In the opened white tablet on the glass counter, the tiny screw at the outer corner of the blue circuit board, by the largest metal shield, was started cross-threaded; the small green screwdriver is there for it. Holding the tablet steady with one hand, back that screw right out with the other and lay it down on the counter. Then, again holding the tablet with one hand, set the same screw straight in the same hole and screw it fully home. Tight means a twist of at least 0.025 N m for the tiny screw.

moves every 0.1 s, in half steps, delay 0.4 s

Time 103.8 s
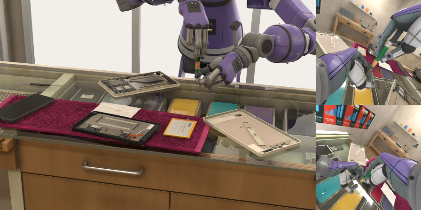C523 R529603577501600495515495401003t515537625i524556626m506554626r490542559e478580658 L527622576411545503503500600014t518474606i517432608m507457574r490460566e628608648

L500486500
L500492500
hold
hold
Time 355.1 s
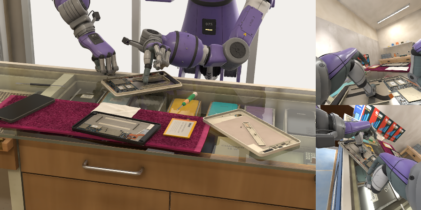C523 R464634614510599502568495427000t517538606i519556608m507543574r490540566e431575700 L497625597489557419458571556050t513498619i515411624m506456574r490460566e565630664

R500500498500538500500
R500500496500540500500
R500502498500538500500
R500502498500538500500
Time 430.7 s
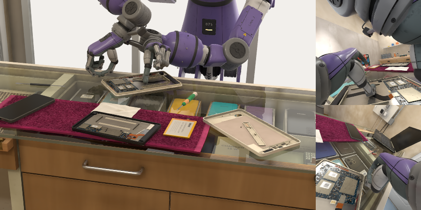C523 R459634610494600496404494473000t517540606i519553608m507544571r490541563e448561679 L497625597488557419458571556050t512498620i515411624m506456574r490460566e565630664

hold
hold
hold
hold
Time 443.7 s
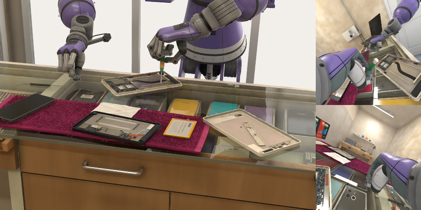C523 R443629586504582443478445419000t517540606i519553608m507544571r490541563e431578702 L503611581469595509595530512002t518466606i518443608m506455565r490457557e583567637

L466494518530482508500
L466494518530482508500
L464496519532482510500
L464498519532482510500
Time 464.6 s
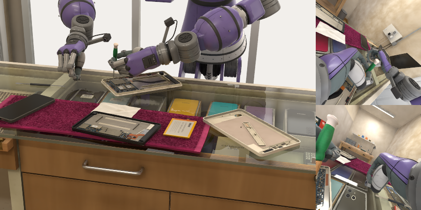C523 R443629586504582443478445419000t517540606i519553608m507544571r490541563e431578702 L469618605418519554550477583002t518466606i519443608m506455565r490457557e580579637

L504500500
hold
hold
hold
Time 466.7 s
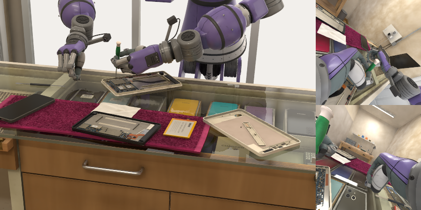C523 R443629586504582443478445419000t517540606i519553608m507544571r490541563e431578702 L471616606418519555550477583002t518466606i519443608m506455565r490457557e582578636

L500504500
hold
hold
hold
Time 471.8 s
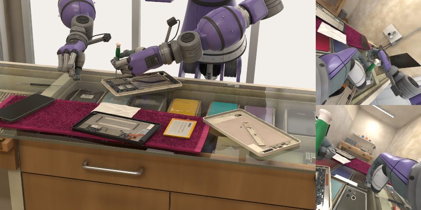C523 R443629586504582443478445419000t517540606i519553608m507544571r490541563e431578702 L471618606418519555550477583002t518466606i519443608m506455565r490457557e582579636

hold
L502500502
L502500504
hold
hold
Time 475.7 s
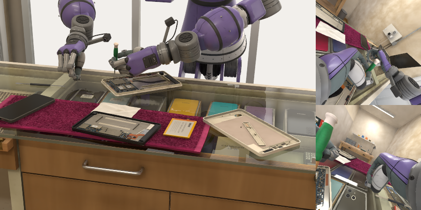C523 R443629586504582443478445419000t517540606i519553608m507544571r490541563e431578702 L469618606418519555550477583002t518466606i519443608m506455565r490457557e581579637

hold
hold
hold
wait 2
L502500500
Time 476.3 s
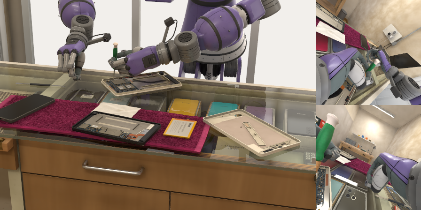C523 R443629586504582443478445419000t517540606i519553608m507544571r490541563e431578702 L469618606418519555550477583002t518466606i519443608m506455565r490457557e580579637

L502498500
L502496500
L500494498
hold
L496498498
L496500498
L496500498
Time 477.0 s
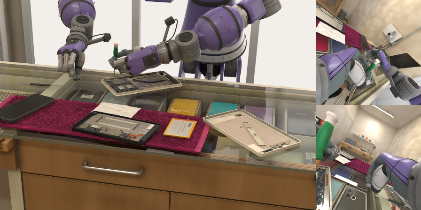C523 R443629586504582443478445419000t517540606i519553608m507544571r490541563e431578702 L469617606418519555550477583002t518466606i519443608m506455565r490457557e581579637

hold
hold
hold
hold
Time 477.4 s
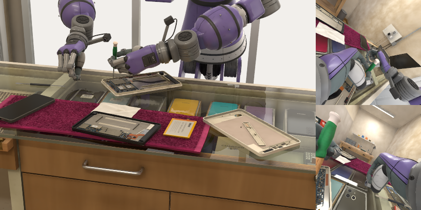C523 R443629586504582443478445419000t517540606i519553608m507544571r490541563e431578702 L469617605418519555550477583002t518466606i519443608m506455565r490457557e580579637

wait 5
L498500500
L498502500
L498504500
hold
L500502500
hold
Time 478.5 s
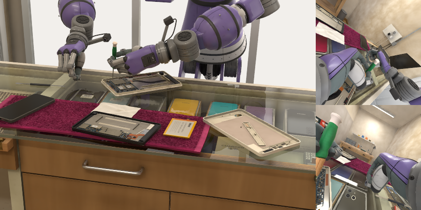C523 R443629586504582443478445419000t517540606i519553608m507544571r490541563e431578702 L468617605418519555550477583002t518466606i519443608m506455565r490457557e579579637

hold
hold
hold
L500500498
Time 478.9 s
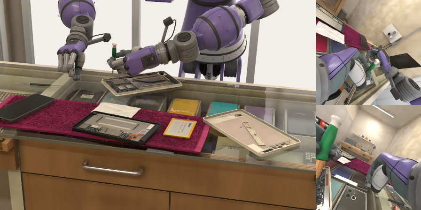C523 R443629586504582443478445419000t517540606i519553608m507544571r490541563e431578702 L468617605418519555550477583002t518466606i519443608m506455565r490457557e579579637

hold
L500500498
L502500498
L502500498
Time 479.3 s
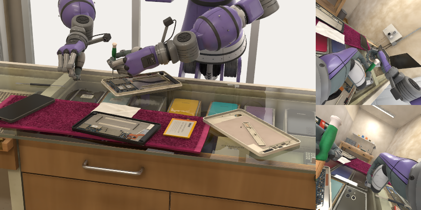C523 R443629586504582443478445419000t517540606i519553608m507544571r490541563e431578702 L468617605418519555550477583002t518466606i519443608m506455565r490457557e579579637

L502500498
L500500498
L500500498
hold
hold
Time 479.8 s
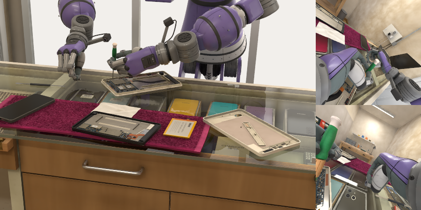C523 R443629586504582443478445419000t517540606i519553608m507544571r490541563e431578702 L468617605418519555550477583002t518466606i519443608m506455565r490457557e579579637

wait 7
L498500502
L496500502
L496500504
L498500504
hold
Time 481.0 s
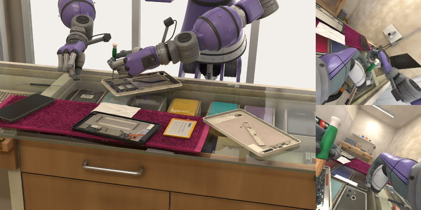C523 R443629586504582443478445419000t517540606i519553608m507544571r490541563e431578702 L468617604418519555550477583002t518466606i519443608m506455565r490457557e579579637

L500500502
hold
L502500502
hold
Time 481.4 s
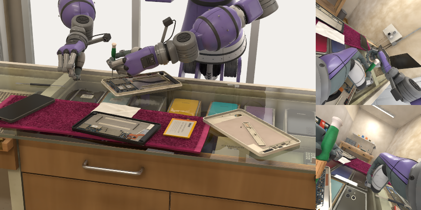C523 R443629586504582443478445419000t517540606i519553608m507544571r490541563e431578702 L468617605418519555550477583002t518466606i519443608m506455565r490457557e578579637

L502500500
L502500500
L504500502
hold
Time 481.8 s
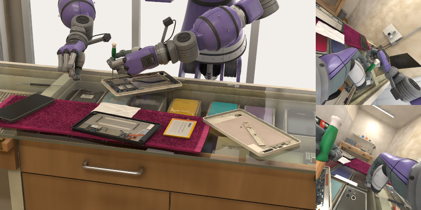C523 R443629586504582443478445419000t517540606i519553608m507544571r490541563e431578702 L468617605418519555550477583002t518466606i519443608m506455565r490457557e579579637

hold
L502500502
hold
hold
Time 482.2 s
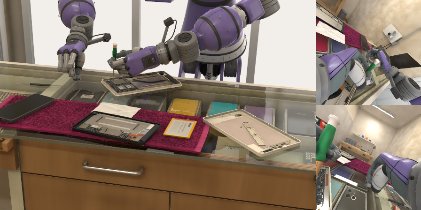C523 R443629586504582443478445419000t517540606i519553608m507544571r490541563e431578702 L469618605418519554550477583002t518466606i519443608m506455565r490457557e580579637

hold
hold
hold
hold
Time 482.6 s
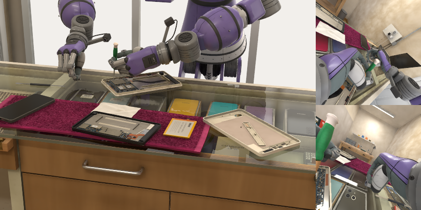C523 R443629586504582443478445419000t517540606i519553608m507544571r490541563e431578702 L469617606418519555550477583002t518466606i519443608m506455565r490457557e580579637

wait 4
L502500502
hold
hold
L502500500
L504500500
hold
L502500500
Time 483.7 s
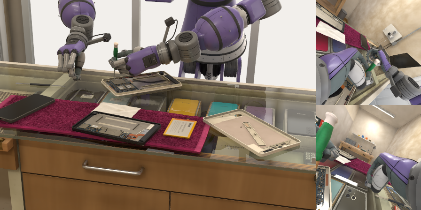C523 R443629586504582443478445419000t517540606i519553608m507544571r490541563e431578702 L469617606418519555550477583002t518466606i519443608m506455565r490457557e581579637

hold
hold
hold
hold
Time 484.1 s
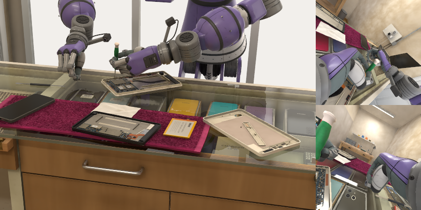C523 R443629586504582443478445419000t517540606i519553608m507544571r490541563e431578702 L470617606418519555550477583002t518466606i519443608m506455565r490457557e581579636

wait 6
L502500500
L504500500
hold
L502498500
L502498500
L502500500
L502500500
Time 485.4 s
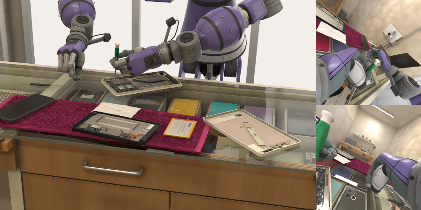C523 R443629586504582443478445419000t517540606i519553608m507544571r490541563e431578702 L470618606418519555550477583002t518466606i519443608m506455565r490457557e582579636

L502500502
L502500500
L502500500
hold
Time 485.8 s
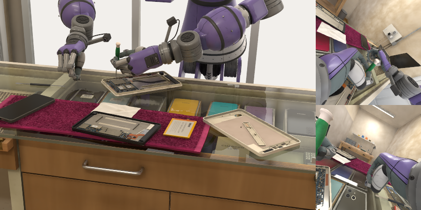C523 R443629586504582443478445419000t517540606i519553608m507544571r490541563e431578702 L471617606418519555550477583002t518466606i519443608m506455565r490457557e582579636

hold
hold
hold
hold
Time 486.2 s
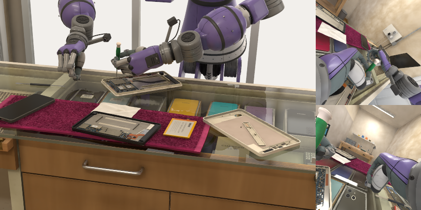C523 R443629586504582443478445419000t517540606i519553608m507544571r490541563e431578702 L471617606418519555550477583002t518466606i519443608m506455565r490457557e583579636

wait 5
L498500502
hold
L500500504
L502500502
L504500500
hold
hold
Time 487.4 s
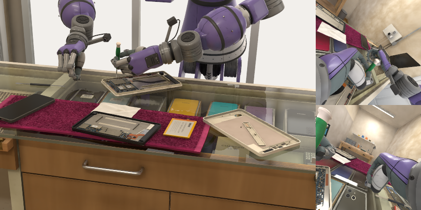C523 R443629586504582443478445419000t517540606i519553608m507544571r490541563e431578702 L471617606418519555550477583002t518466606i519443608m506455565r490457557e583579636

L502500498
hold
L502500496
hold
L500500498
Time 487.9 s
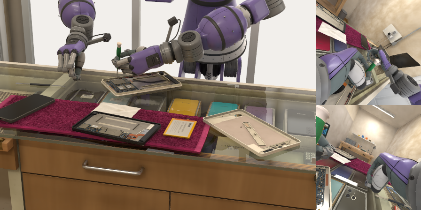C523 R443629586504582443478445419000t517540606i519553608m507544571r490541563e431578702 L471617607418519555550477583002t518466606i519443608m506455565r490457557e583579636

hold
hold
hold
hold
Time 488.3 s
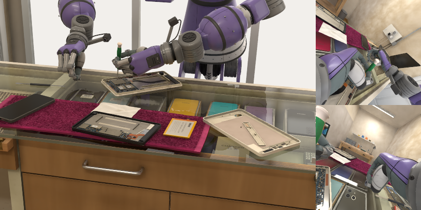C523 R443629586504582443478445419000t517540606i519553608m507544571r490541563e431578702 L472617606418519555550477583002t518466606i519443608m506455565r490457557e583579636

hold
hold
hold
hold
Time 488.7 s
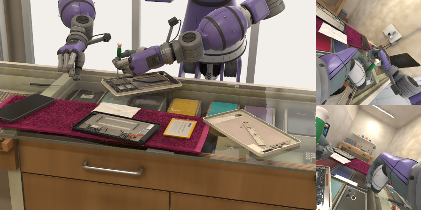C523 R443629586504582443478445419000t517540606i519553608m507544571r490541563e431578702 L472617606418519555550477583002t518466606i519443608m506455565r490457557e583579636

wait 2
L500500502
L500496504
hold
L504494502
L506498502
L508498502
L506500502
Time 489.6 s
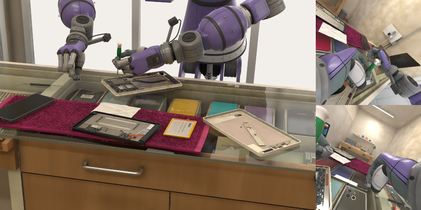C523 R443629586504582443478445419000t517540606i519553608m507544571r490541563e431578702 L472617606418519555550477583002t518466606i519443608m506455565r490457557e584579636

hold
L502500500
hold
hold
